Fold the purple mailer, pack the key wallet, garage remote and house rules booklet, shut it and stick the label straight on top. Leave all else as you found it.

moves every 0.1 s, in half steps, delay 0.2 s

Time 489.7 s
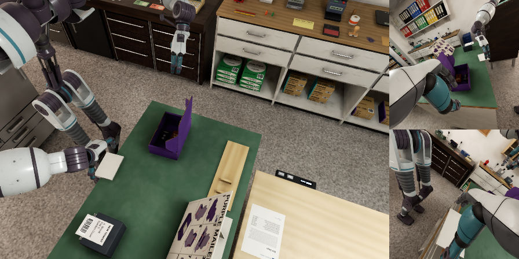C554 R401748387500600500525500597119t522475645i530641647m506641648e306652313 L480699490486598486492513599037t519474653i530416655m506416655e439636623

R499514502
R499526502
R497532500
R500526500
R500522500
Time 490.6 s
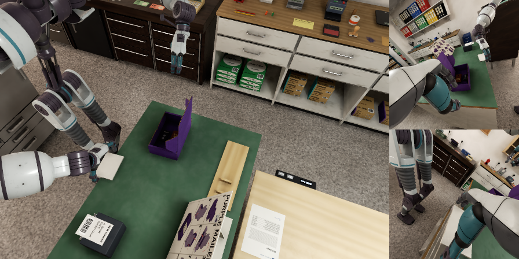C554 R401756387500600501525499597119t522475645i530641647m506641648e307656314 L480699490486598486492513599037t519474653i530416655m506416655e439636623

hold
hold
Rt500503502i500497502m500497502
R500498500t500507504i500493504m500494504
Rt500510506i500490506m500491506
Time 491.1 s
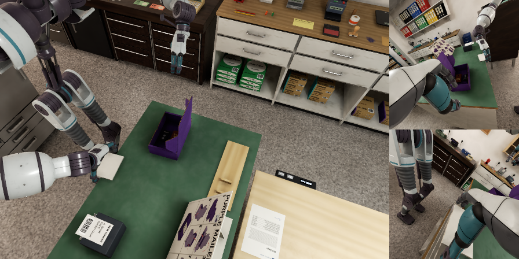C554 R401757387500600501525499597119t522475645i530641647m506641648e307657314 L480699490486598486492513599037t519474653i530416655m506416655e439636623

Rt500510506i500489506m500489505
Rt500510504i500489504m500488503
Rt500510502m500489501
Rt500505502i500498501m500502500
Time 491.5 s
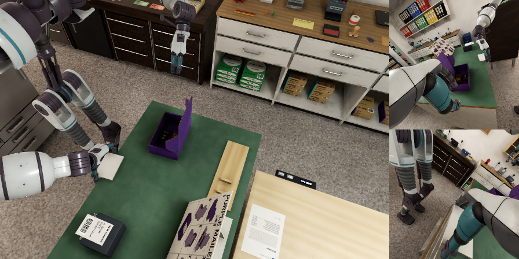C554 R401757387500600500525500597119t521485651i530631653m506630654e307656314 L480699490486598486492513599037t519474653i530416655m506416655e439636623

Rt501514504i500498501m500503500
Rt501522505i500494501m500501500
Rt501521505i499491503m500496501
Rt500521505i499484504m500490501
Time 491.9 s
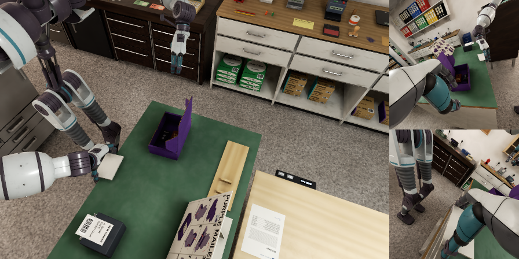C554 R401757387500600501525499597119t521484651i530629654m506629654e307656314 L480699490486598486492513599037t519474653i530416655m506416655e439636623

hold
hold
R500502500500500500500
hold
